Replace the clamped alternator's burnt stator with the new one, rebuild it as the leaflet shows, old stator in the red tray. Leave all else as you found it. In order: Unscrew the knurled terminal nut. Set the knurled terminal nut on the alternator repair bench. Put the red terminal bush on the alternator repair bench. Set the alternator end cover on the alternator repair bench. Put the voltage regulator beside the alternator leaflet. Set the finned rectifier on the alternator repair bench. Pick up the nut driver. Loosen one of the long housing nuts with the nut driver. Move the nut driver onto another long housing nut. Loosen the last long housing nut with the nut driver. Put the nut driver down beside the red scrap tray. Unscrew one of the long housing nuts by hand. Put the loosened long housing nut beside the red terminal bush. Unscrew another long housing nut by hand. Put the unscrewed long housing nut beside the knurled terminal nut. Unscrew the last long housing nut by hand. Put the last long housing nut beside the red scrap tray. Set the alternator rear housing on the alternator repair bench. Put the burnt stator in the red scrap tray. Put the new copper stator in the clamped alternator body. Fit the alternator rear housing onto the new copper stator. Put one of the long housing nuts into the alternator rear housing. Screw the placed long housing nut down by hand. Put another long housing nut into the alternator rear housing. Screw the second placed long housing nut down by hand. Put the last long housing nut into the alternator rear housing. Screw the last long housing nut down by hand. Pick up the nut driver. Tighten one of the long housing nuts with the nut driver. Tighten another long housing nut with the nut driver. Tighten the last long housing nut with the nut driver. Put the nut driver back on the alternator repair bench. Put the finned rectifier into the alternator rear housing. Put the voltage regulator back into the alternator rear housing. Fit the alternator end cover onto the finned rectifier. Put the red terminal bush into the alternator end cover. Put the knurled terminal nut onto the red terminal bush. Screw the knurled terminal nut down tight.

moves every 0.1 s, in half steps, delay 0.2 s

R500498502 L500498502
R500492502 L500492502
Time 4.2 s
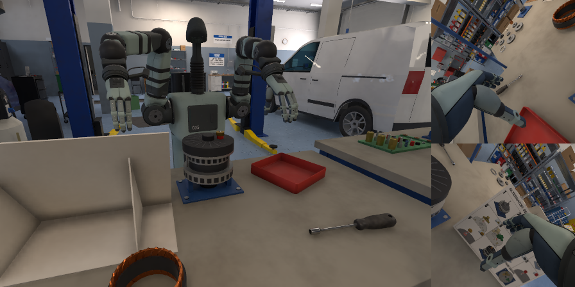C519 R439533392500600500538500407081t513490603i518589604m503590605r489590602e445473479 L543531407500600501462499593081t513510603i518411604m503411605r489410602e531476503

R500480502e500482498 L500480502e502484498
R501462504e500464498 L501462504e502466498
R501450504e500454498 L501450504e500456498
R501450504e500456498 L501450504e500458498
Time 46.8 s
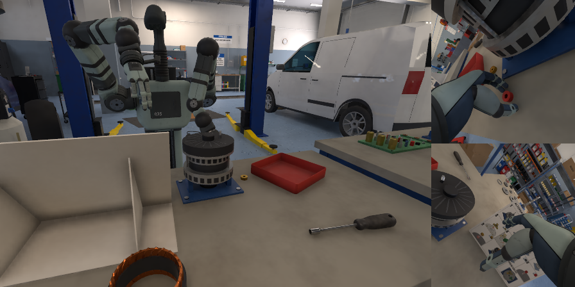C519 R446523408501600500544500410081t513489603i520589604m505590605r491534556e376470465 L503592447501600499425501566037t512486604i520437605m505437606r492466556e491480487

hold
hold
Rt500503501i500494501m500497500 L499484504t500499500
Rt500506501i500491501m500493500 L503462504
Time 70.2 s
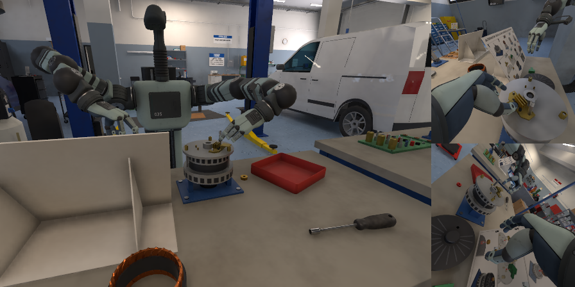C519 R434546395516599498598484488057t513505605i520575606m505574606r492534555e355492450 L506546404440571537553500585020t513484605i513438605m505463563r492466556e524517478

R521460504499464496500
R517468505499472496500
R511478506501482496500
hold
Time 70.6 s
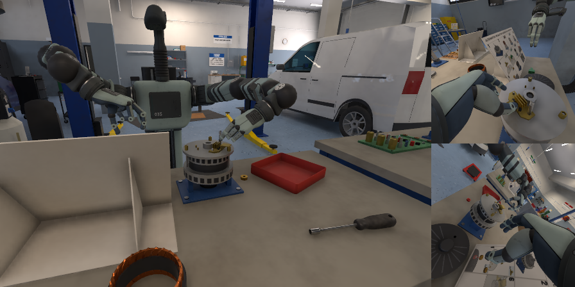C519 R439538396519598503597481512057t513505605i520575606m505574606r492534555e363491447 L506546404440571537553500585020t513484605i513438605m505463563r492466556e523517478

R501496504500498500500
hold
hold
hold
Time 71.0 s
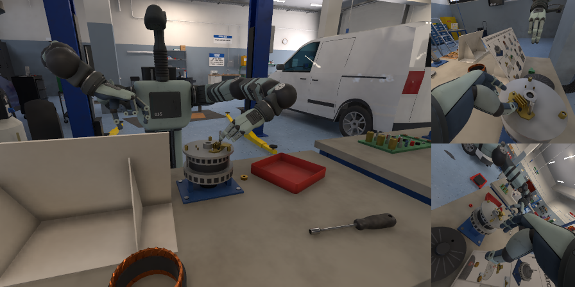C519 R441534396520598505595479523057t513505605i520575606m505574606r492534555e366491446 L506546404440571537553500585020t513484605i513438605m505463563r492466556e524517478

hold
L498500509
hold
L500498508
hold
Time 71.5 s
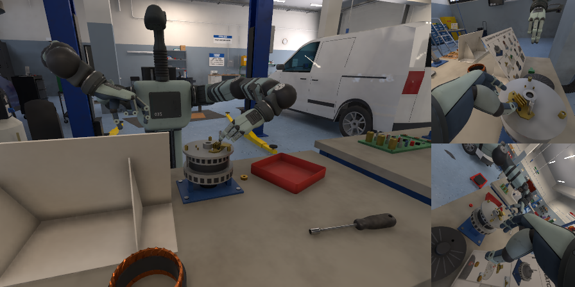C519 R441534396520598505595479523057t513505605i520575606m505574606r492534555e366491446 L506547404440571537553500585020t513484605i513438605m505463563r492466556e524516479

hold
hold
L488510511
L479522517
L477524519
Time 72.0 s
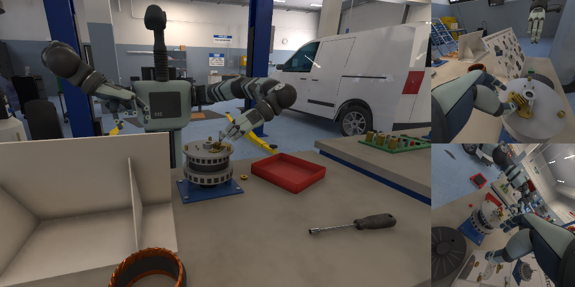C519 R441534396520598505595479523057t513505605i520575606m505574606r492534555e366491446 L506546405440571537553500585020t513484605i513438605m505463563r492466556e525516479

L479522517
L482518514
L484514511
L491508508
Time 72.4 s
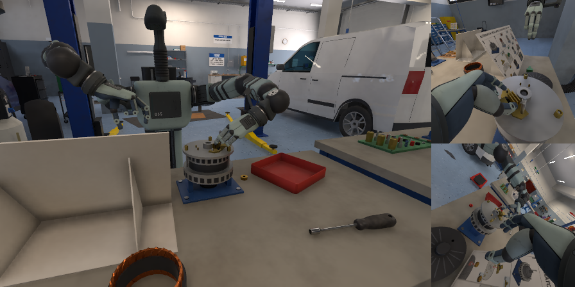C519 R441534396520598505595479523057t513505605i520575606m505574606r492534555e366491446 L502551408440571537553500585020t513484605i513438605m505463563r492466556e530513484

Lt500501500
hold
Lt501499500
Lt501496500i500504500
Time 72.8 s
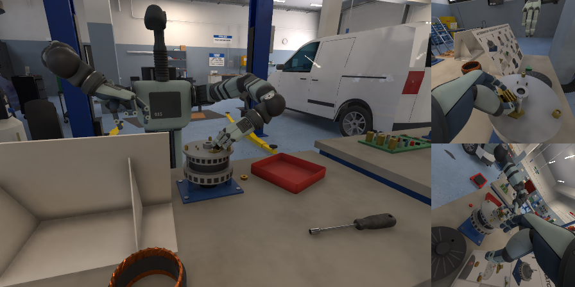C519 R441535396520598505595479523057t513505605i520575606m505574606r492534555e366491446 L500553409440571537553500585018t512481604i513438605m505463563r492466556e531513485

hold
Lt501501500i500504500
Lt500497499r500500499
Lt501491498i501509498m500500498r500500498
L499498504t502485496i502514496m500500497r500500497
Lt501485496
Lt501484496i501514496m500500497r500500498
Lt501485496r500500498
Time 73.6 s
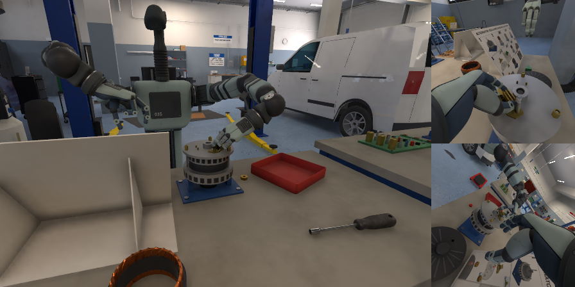C519 R441534396520598505595479523057t513505605i520575606m505574606r492534555e366491446 L500553409440571537553500585015t512479604i513441605m505463562r492466554e531513485

Li501513497m500500497r500500498
Lr500500498
hold
Lm500500498r500500498
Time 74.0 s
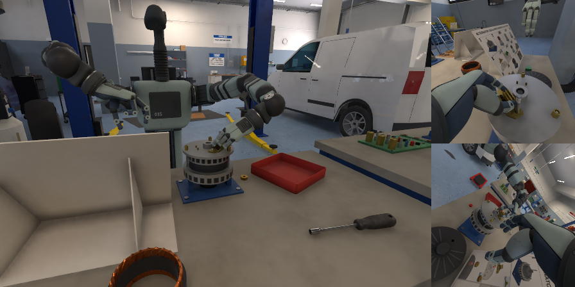C519 R441534396520598505595479523057t513505605i520575606m505574606r492534555e366491446 L500553409440571537553500585014t513479604i512441605m505463558r492466551e531513485

hold
L500498502
L500498500t500485496i502514496m500500498r500499498
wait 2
Lm500499499r500499499
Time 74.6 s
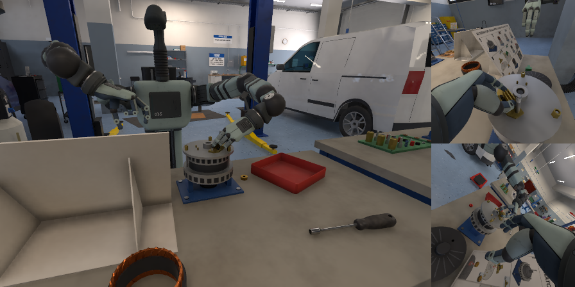C519 R441534396520598505595479523057t513505605i520575606m505574606r492534555e366491446 L500553409440571537553500585014t513479604i512441605m505463555r492466548e531513485

hold
L500492502
L500476502
L498462502
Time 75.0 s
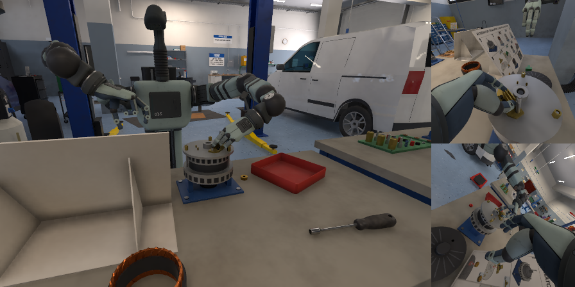C519 R441534396520598505595479523057t513505605i520575606m505574606r492534555e366491446 L500553409440571537553500585014t513479604i512442605m505462553r492464547e531513485

L499458504
L499458504
L498458502
L500456502500498500500
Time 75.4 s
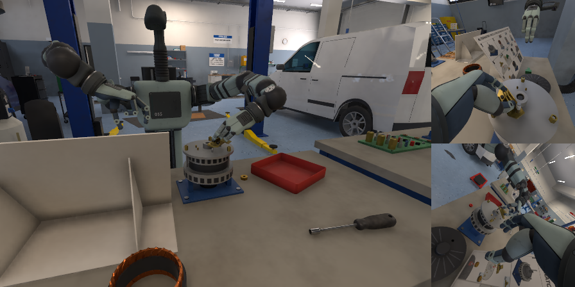C519 R441535396520598505595479523057t513505605i520575606m505574606r492534555e366491446 L500548408440571537553500585014t512479604i512442605m505462553r491464547e530510485

L502454502
L518462496500492500500
L543480483500480500500
L566498474500468502500
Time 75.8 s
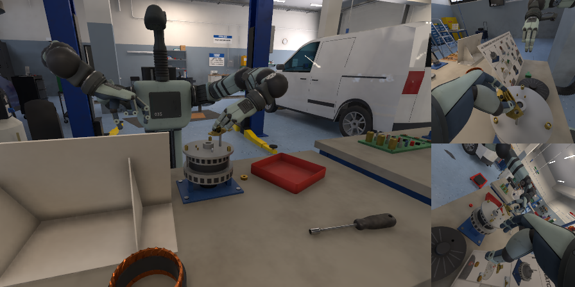C519 R441534396520598505595479523057t513505605i520575606m505574606r492534555e366491446 L501538408440571537552500586014t511479604i512442605m505462553r491464547e529507485

L572506471500464502500
L570514471500462500500
L558524476500462498500
R498498502 L549536482498462500500
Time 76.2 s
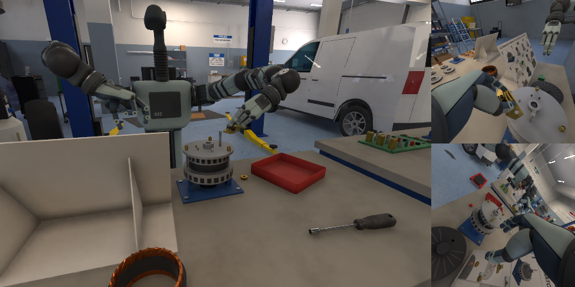C519 R441534396520598505595479523057t513505605i520575606m505574606r492534555e366491446 L512536402433570524534500594014t511479604i512442605m505462553r492464547e529509484

L540546486498462500500
L534558489500462500500
L527566490500462500500
L521572494500464500500
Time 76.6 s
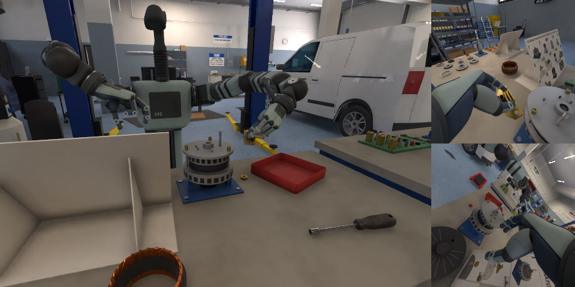C519 R441534396520598505595479523057t513505605i520575606m505574606r492534555e366491446 L522543397429570508511500599014t511479604i512442605m505462553r492464547e534511489

L518576496500464500500e532536526
L516578497498462500500
L514582497498462500500
L512582498500462500500
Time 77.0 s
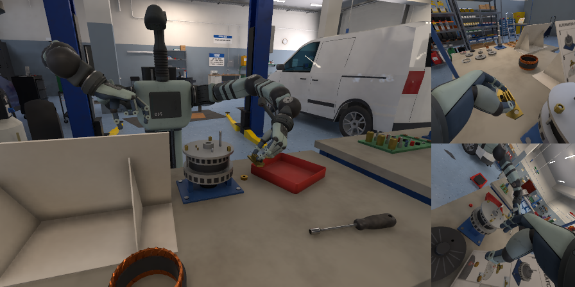C519 R441534396520598505595479523057t513505605i520575606m505574606r492534555e366491446 L529559394430570487481499598014t511479604i512442605m505462553r491464547e542516495

L511582496500464500500
L510576498500470498500
L506566499500482498500
L502550502500492500500
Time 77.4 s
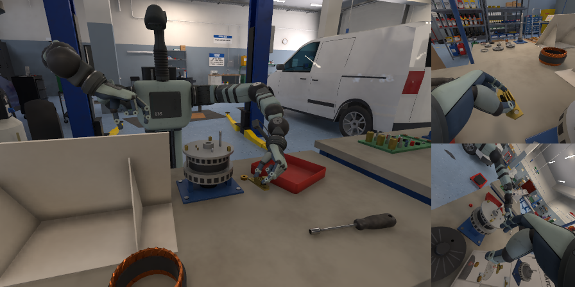C519 R441534396520598505595479523057t513505605i520575606m505574606r492534555e366491446 L532577392436570468455499589014t511479604i512442605m505462553r491464547e546524499

L498536502500496500500
L498520502t501492499i501507499
Lt501500500i500501500
L498500502t500501500i500499500
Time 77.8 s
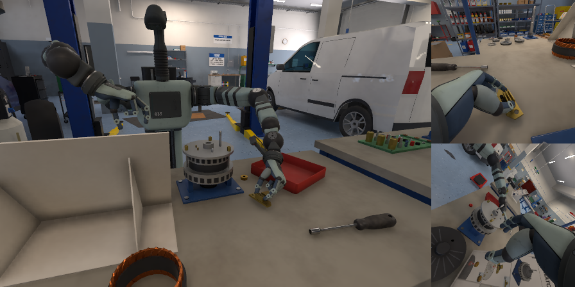C519 R441534396520598505595479523057t513505605i520575606m505574606r492534555e366491446 L533589392440571463447500585014t511479604i512442605m505462553r492464547e546530498

hold
Lt500501500i500499500
hold
Lt500502500i500498500
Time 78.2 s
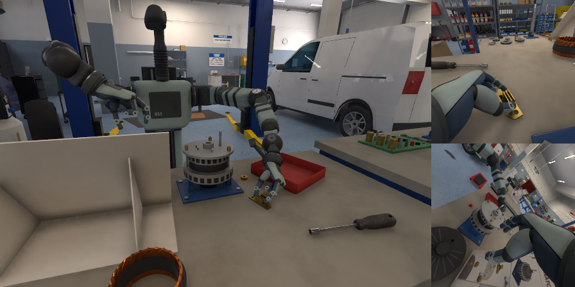C519 R441534396520598505595479523057t513505605i520575606m505574606r492534555e366491446 L533590392440571463447500585017t511481604i512440605m505462553r491464547e546530498

hold
Lt500503500m500500501r500501501
Lt501502500m500501505r500501504
Lm500502506r500501504
Lt501501500m500501506r500501505
Lm500500505r500501505
hold
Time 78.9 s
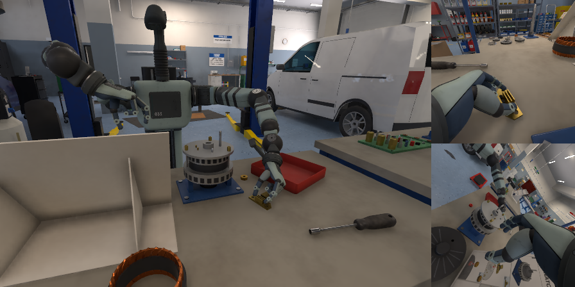C519 R441534396520598505595479523057t513505605i520575606m505574606r492534555e366491446 L533590392440571463447500585021t512484604i512437605m505464557r492465550e546530498

hold
R497498517500506500500 L512482510r500500501
R494498532500516500500 L525466521m500500501
R490498549500524500500 L526446539503506493500
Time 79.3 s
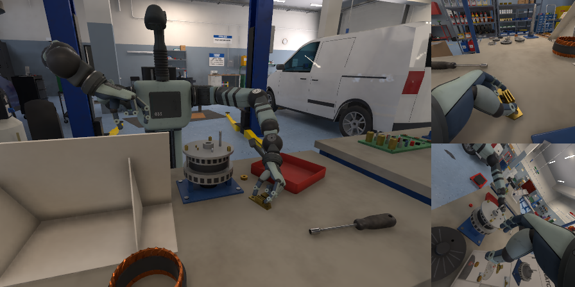C519 R441534396520598505595479523057t513505605i520575606m505574606r492534555e366491446 L533590392440571463447500585021t512484604i512437605m505464562r492466554e546530498

R488498560500530500500e437496531 L520434555509512484500
R487498564498532500500 L513426565512516477500
R485498558498530500500 L506430568515518474500
R491498545500524500500 L504430569515518472500e506448542
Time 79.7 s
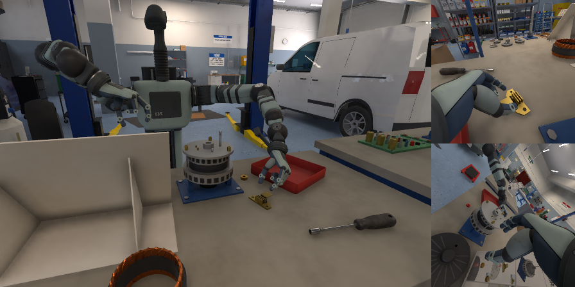C519 R440534405521598502598479508057t513505605i520575606m505574606r492534555e356489452 L538580399443575467450500587021t512484604i512437605m505464562r492466555e550523505

R494500532500516500500 L502430569513520473500e503450542
R497500517 L502432569512520471500e498448541
L502430569512520471500
L500430571510520469500
